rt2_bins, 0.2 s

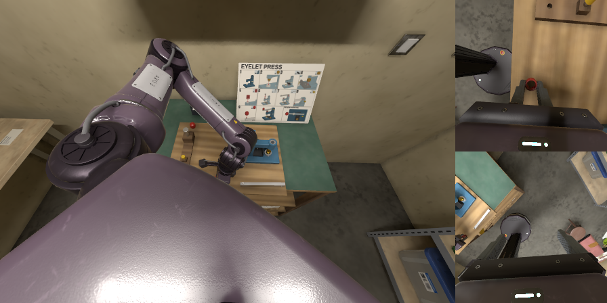R 416 -298 423, 0 0 -100, 0 -100 0, 110. L 260 227 51, -16 22 -96, 81 59 0, 23. Base. Head 40 59. Camera 107 43 686, 39 33 -86, 64 -77 0

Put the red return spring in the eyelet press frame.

0 128 128 128 128 128 128 0 146 121 149 124 126 99 210 128 128 128 128 128
